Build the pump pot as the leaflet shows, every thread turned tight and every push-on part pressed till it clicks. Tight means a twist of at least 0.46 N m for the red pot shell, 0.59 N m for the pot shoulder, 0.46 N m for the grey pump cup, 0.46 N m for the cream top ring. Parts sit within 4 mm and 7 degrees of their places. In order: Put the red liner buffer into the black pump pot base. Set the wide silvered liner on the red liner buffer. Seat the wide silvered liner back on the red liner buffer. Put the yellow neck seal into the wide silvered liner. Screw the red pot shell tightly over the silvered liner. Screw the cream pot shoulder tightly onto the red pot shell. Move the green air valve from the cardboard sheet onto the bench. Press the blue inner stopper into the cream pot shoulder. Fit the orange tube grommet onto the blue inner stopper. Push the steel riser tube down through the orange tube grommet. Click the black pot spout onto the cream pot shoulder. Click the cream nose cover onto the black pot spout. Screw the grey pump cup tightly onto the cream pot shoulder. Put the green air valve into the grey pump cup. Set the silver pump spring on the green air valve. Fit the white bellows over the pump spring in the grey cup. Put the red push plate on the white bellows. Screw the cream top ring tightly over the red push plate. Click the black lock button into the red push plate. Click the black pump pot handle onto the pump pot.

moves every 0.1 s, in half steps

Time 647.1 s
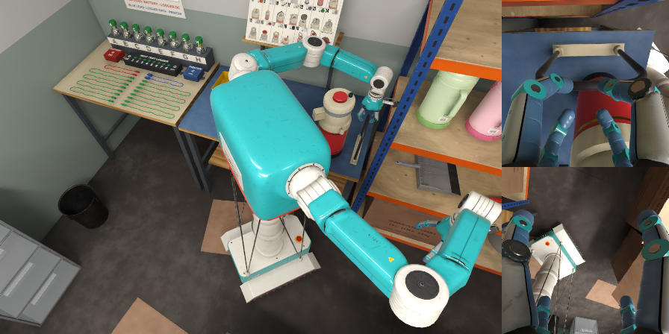C555 R620729338501600500422501437126t500428624i572500623m500573623r427500623e564666293 L609758492500600500536500407040t500527623i526500623m500473623r473500623e543695528

L498512489
hold
hold
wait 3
L498504502
L498508502
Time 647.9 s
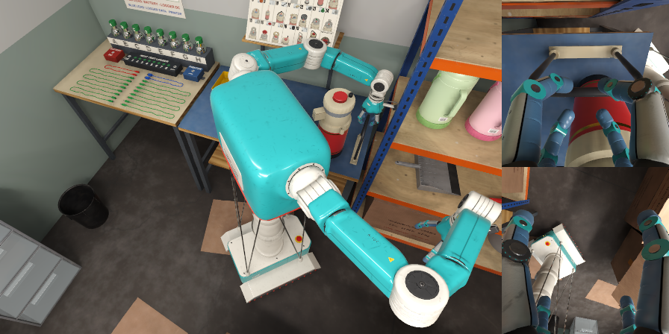C555 R620729338501600500422501437126t500428624i572500623m500573623r427500623e564666293 L610760490500600500536501407040t500527623i526500623m500473623r473500623e544696526

L496512501
L496512501
L498512502
L498510502
L496508501
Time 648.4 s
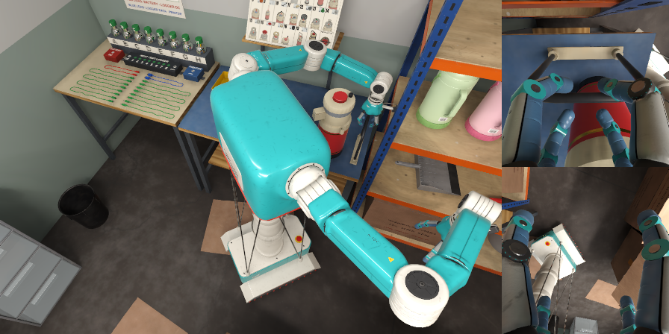C555 R620729338501600500422501437126t500428624i572500623m500573623r427500623e564666293 L610763490500600500537501407040t500527623i526500623m500473623r473500623e544697525

hold
L498502502
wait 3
Lt500496500i495500500m500504500r505500500
hold
Lt500496500i495500500r505500500
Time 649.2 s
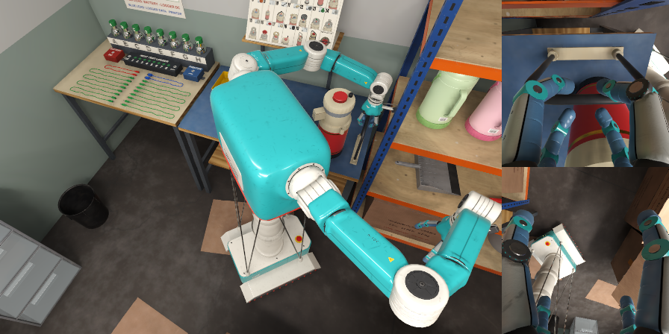C555 R620729338501600500422501437126t500428624i572500623m500573623r427500623e564666293 L610763490500600500536501407035t500524623i524500623m500476623r476500623e544698525

Lt500496500i495500500m500504500r505500500
Lt500496500i495500500m500504500r505500500
Lt500496500i495500500m500504500r505500500
Lt500496501i495500500m500504501r506500500
Lt500496501i495500500m500504501r506500500
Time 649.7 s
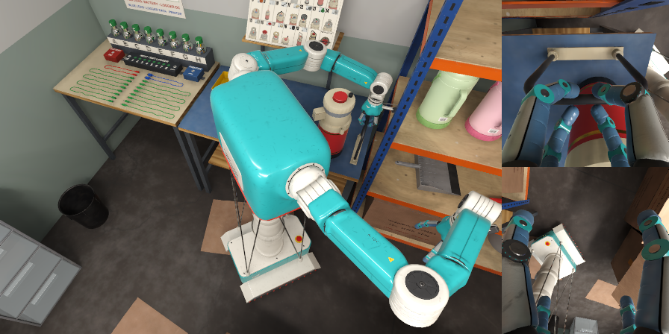C555 R620729338501600500422501437126t500428624i572500623m500573623r427500623e564666293 L610763490500600500536501407024t500518623i517500623m500481623r483500623e544698525

Lt500495500i495500500m500505500r506500500
Lt500494500i499500500m500506500r501500500
Lt500499499m500506499
Lt500497499i496500499m500503499r505500498
Lt500486492i480500489m500518489r521500488
Lt500476484i467500476m500531477r534500475
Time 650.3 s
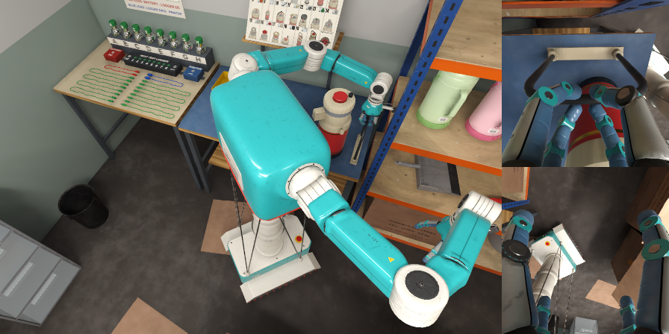C555 R620729338501600500422501437126t500428624i572500623m500573623r427500623e564666293 L610763490500600500536501407014t500514623i514500624m500486623r487500624e544697525

Lt500471477i461500464m500537466r540500463
Lt500473479i462500465r538500465
hold
Lt500474481r538500465
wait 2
L496482501
L496460501
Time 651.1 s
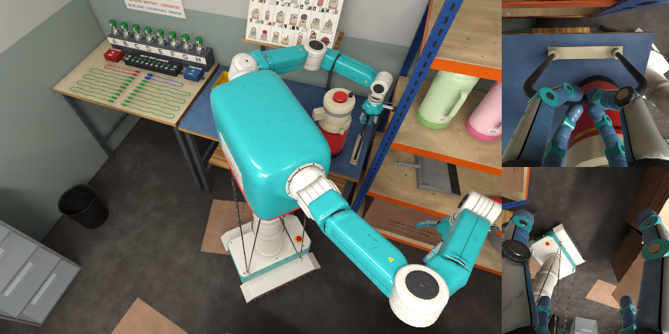C555 R620729338501600500422501437126t500428624i572500623m500573623r427500623e564666293 L610760490500600501536501407011t500512622i513500623m500487623r488500623e544697526

L498450502498498498500
L497446504498496500500
L495434507500488500500
L492420511500482500500
L489404518500476500500
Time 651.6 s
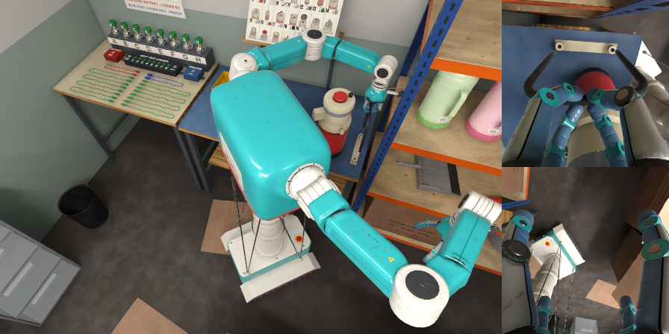C555 R620729338501600500422501437126t500428624i572500623m500573623r427500623e564666293 L609742492500600500546500411011t500511622i512500623m500487623r488500623e543688529

L486392524500474500500
L485386526500474500500
L485386526500474500500
L487388526500476502500
L489388526500478502500
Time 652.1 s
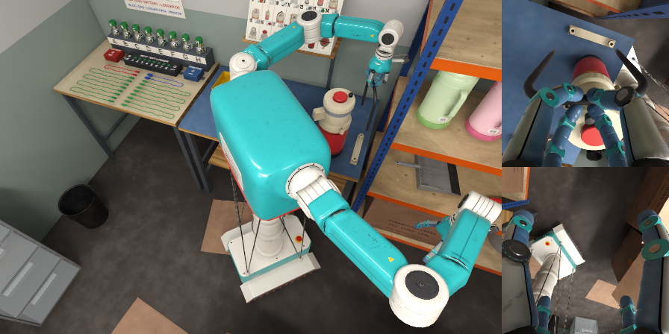C555 R620729338501600500422501437126t500428624i572500623m500573623r427500623e564666293 L606711498500600500566500425011t500511622i512500623m500487623r488500623e539672534

L489384525500478500500
L486386522500478500500e502424466
L475388516500478500500e492412468
L458394509500480500500e481406472
L434412496500482500500t500475482i462500464m500537465e468418488
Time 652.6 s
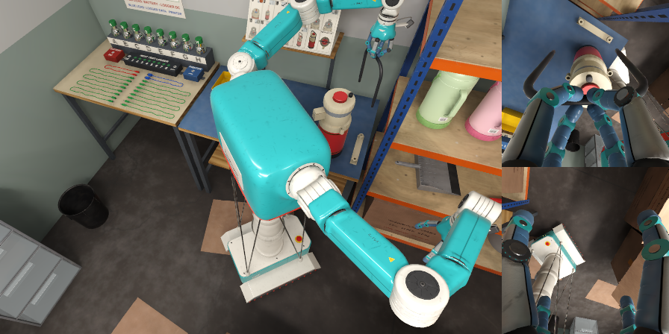C555 R620729338501600500422501437126t500428624i572500623m500573623r427500623e564666293 L599680502500600500579500439011t500511622i512500623m500487623r488500623e534651533

L413432486500482500500e455428500
L404458480500484500500e454444508
L405482477500488502500e461464511
L426506482500492502500
L453518489
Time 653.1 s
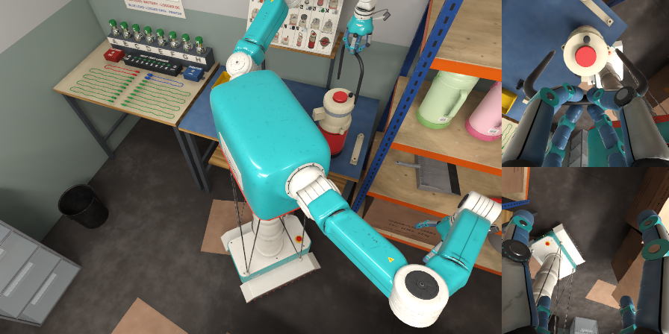C555 R620729338501600500422501437126t500428624i572500623m500573623r427500623e564666293 L577674496500600500586500448011t500511622i512500623m500487623r488500623e518639541

L478516496
hold
L498502502
hold
L496504501
L487518502500502500500
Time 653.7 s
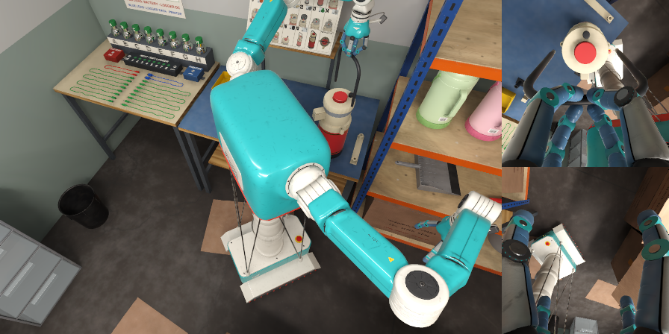C555 R620729338501600500422501437126t500428624i572500623m500573623r427500623e564666293 L575675495500600500586500448011t500511622i512500623m500487623r488500623e517640542

L482536501500504500500
L484560501
L491580503
L495592503
L497590504
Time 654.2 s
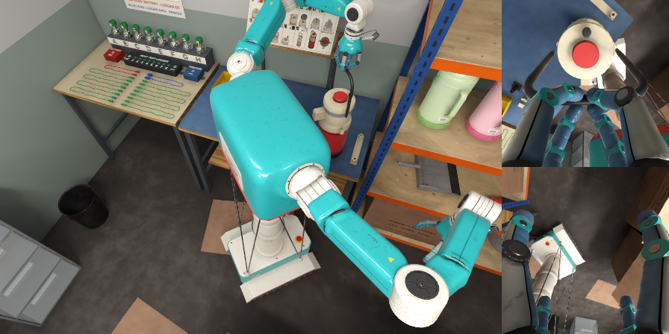C555 R620729338501600500422501437126t500428624i572500623m500573623r427500623e564666293 L573692495500600501585500447011t500511622i512500623m500487623r488500623e516647547

L496576501t500476483i462499464r538499466
L496560501
L496534501
Li462499464m500537464r538499465
hold
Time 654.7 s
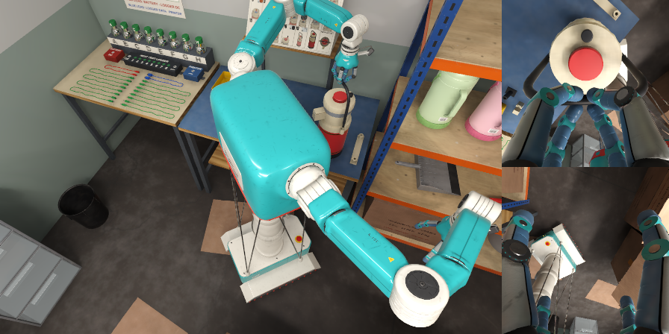C555 R620729338501600500422501437126t500428624i572500623m500573623r427500623e564666293 L573705495500600500585500447011t500511622i512500623m500487623r488500623e518652549

hold
L499502504
Le522490478
L500504502i462499463r538499465
R499500506 L498506502i462499463r538499465
L498508502i462499464r538499466
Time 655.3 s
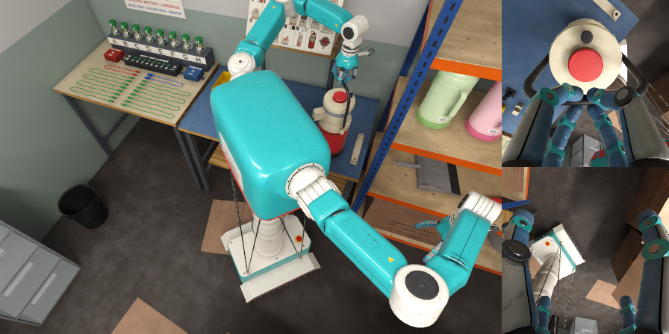C555 R620729338501600500422501437126t500428624i572500623m500573623r427500623e564666293 L573706495500600500585500447011t500511622i512500623m500487623r488500623e518652549

L498508502i462499464r538499466
L498508502i462499463r538499465
L497508504t500476484i462499463r538499465
L497508504i462499463r538499465
L497508504i462499463r538499465
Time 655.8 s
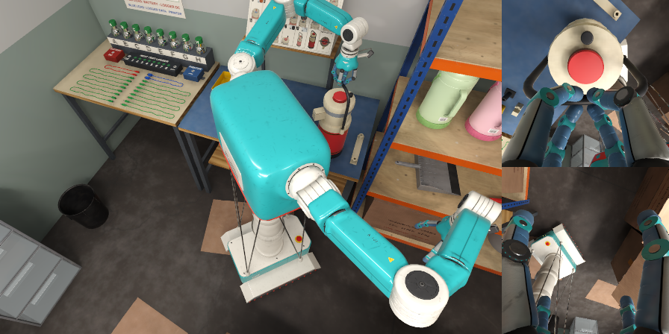C555 R620729338501600500422501437126t500428624i572500623m500573623r427500623e564666293 L573708495500600500585500447011t500511622i512500623m500487623r488500623e518653549

L498510502i462499463r538499465
L498512502i462499463r538498465
L497516504500500500500t500477484i462499464r538498466
L497516504i462498463r538498465
L497512504i462498463m500538463r538498465
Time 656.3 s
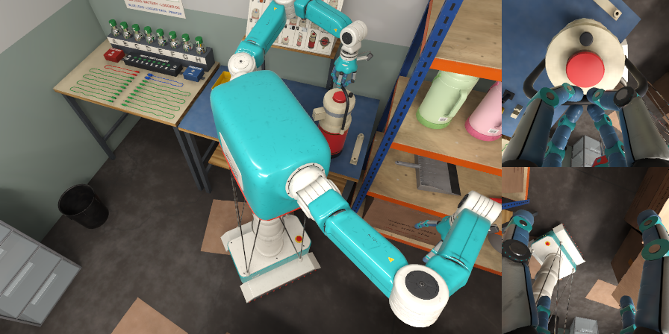C555 R620729338501600500422501437126t500428624i572500623m500573623r427500623e564666293 L573711495500600500584500446011t500511622i512500623m500487623r488500623e518654549

L497510504i462498463r538498465
L497508504i462498463r538498465
L498510502i462498463r538498465
L498510502i462498463r538498465
L495510503i462498463r538498465
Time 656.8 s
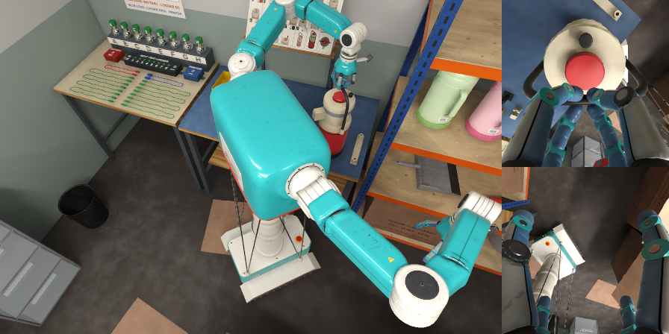C555 R620729338501600500422501437126t500428624i572500623m500573623r427500623e564666293 L574712495500600500584500446011t500511622i512500623m500487623r488500623e519655549

L495512503i462498463r538498465
L495514503i462498463r538498465
L495516503i462498463r538498465
L495518503i462498463r538498465
L495520503i462498463r538498465
L495522503i462498463r538498465
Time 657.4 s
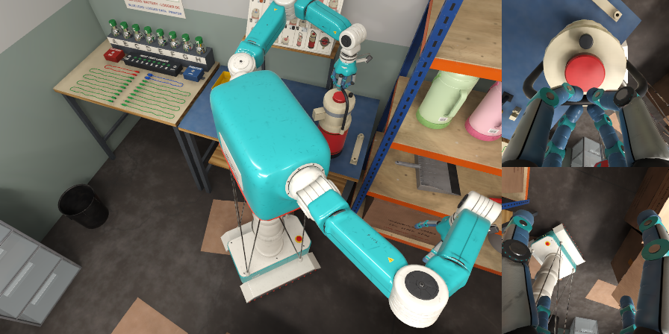C555 R620729338501600500422501437126t500428624i572500623m500573623r427500623e564666293 L574713495501600500584499446010t500511622i512500623m500487622r488500623e519656550

L495524503t500474480i462500466m500536467
L493528503
L493530503
L497502504500500500500
L495502503500500502500
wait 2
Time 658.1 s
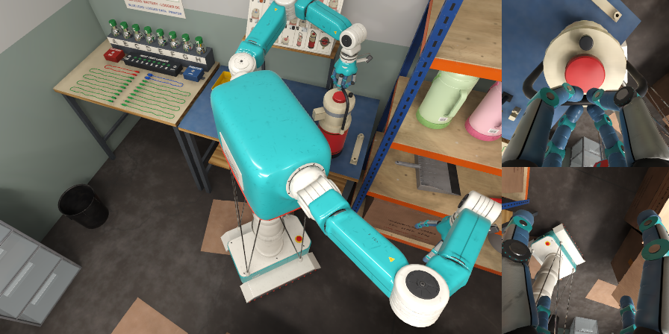C555 R620729338500600500423501437126t500428624i572500623m500573623r427500623e564666293 L574713495501600500585499447010t500511622i512500623m500487622r488500623e519656550

hold
R499500504
Lt500479485i468500474m500531475r533500474
L495504503500500502500t500491495i486500492m500514492r514500492
Lt500501500i501500500m500499500r499500500
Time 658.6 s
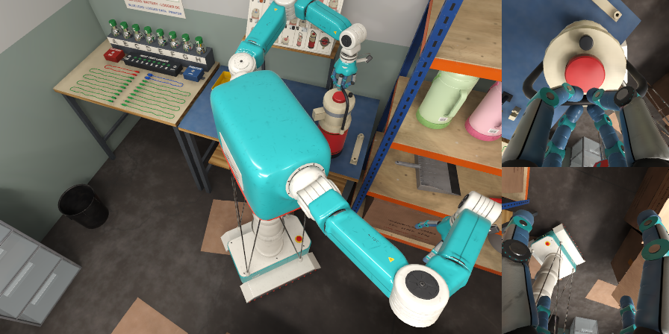C555 R620729338501600500422501437126t500428624i572500623m500573623r427500623e564666293 L574713495500600500585499447011t500511622i512500623m500487622r488500623e519656550

L493504503t500502500i502500500m500498500r498500500
Lt500503500i503500500m500497500r497500500
Lt500503500i504500500m500496500r496500500
L496504501t500512500i513500500m500487500r486500500
Lt500516501i516500500m500484500r483500500
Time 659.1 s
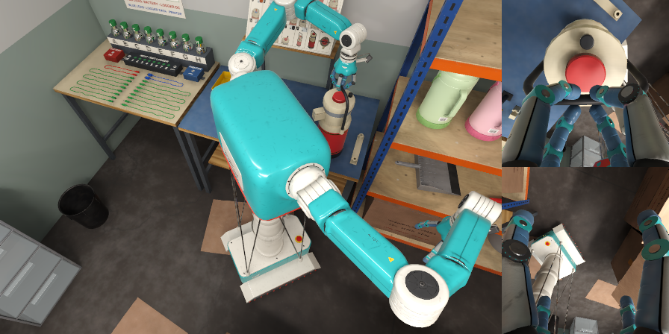C555 R620729338501600500422501437126t500428624i572500623m500573623r427500623e564666293 L573713495500600500585500447022t500518622i518500623m500482622r482500623e519656550

Lt500516501i516500500m500490501r488500500
Lt500506501i507500500r496500500
Li501500500
Lt500492498i488500497m500509497r510500497
Lt500498500i499500500m500501500r501500500
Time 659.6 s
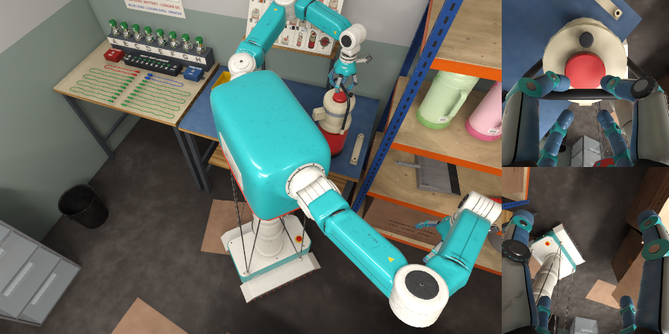C555 R620729338501600500422501437126t500428624i572500623m500573623r427500623e564666293 L573713495500600500585500447042t500529623i528500622m500473623r473500622e519656550

Lt500495498i494500498m500508497r507500498
Lt500490496i487500495m500515494r514500495
L497498504t500489496i485500495m500516494r515500494
L495480503t500494499i492500498m500507498r507500498
L496458501t500501502i500500501m500497502r497500502
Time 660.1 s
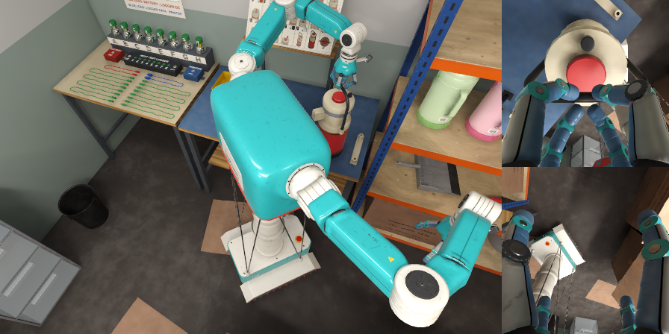C555 R620729338501600500422501437126t500428624i572500623m500573623r427500623e564666293 L573711495500600500585500447015t500518619i517500619m500489617r488500617e518655550

L494446491t500510504i512500505m500483506r484500506
L491444480500502500500i512500504
L491466482
hold
L496502501i501500500
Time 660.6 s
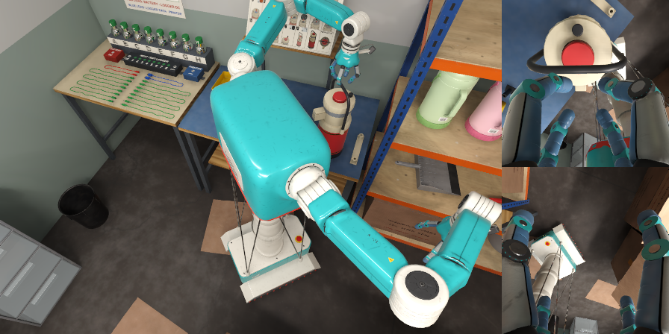C555 R620729338501600500422501437126t500428624i572500623m500573623r427500623e564666293 L572701492500600500584500446041t500528623i528500623m500473623r473500623e518650547

R499500506
R499500504 L494490497
L494470491
L487468471500502500500
L476480445500504500500
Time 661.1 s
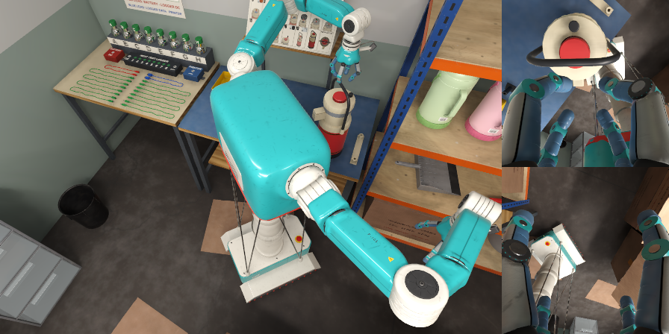C555 R620729338501600500422501437126t500428624i572500623m500573623r427500623e564666293 L571696488500600500584500445042t500528623i528500623m500472623r473500623e519648546

L463500422500504500500
L454520408500504500500
L452530408500504500500
L453532414500504500500
L460526430
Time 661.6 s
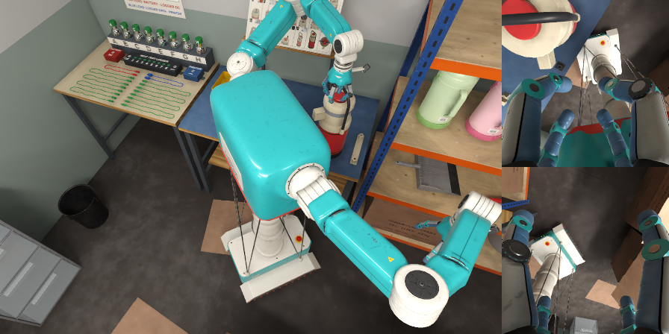C555 R620729338501600500422501437126t500428624i572500623m500573623r427500623e564666293 L560700464500600501582501442042t500528623i528500623m500472623r472500623e528645535

L471520450
L481514472
hold
L498502502
hold
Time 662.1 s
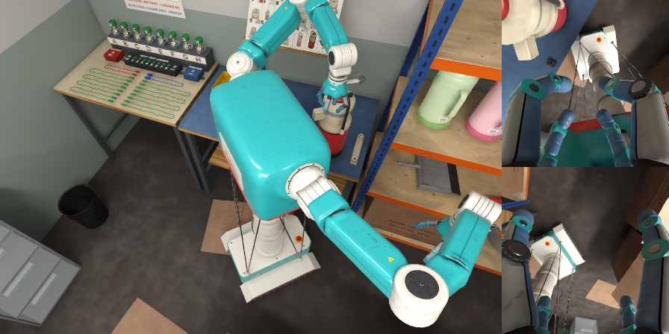C555 R620729338501600500422501437126t500428624i572500623m500573623r427500623e564666293 L556703457500600500581500442042t500528623i528500623m500472623r472500623e532644530

L498500502
hold
hold
hold
hold
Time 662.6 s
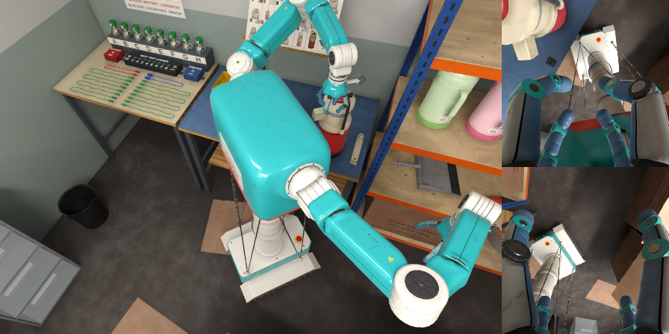C555 R620729338501600500422501437126t500428624i572500623m500573623r427500623e564666293 L556703457500600500581500442042t500528623i528500623m500472623r472500623e532644530

hold
hold
hold
hold
hold
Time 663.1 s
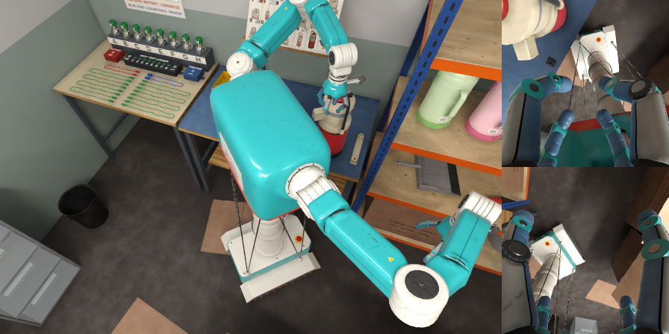C555 R620729338501600500422501437126t500428624i572500623m500573623r427500623e564666293 L556703457500600500581500442042t500528623i528500623m500472623r472500623e532644530

done
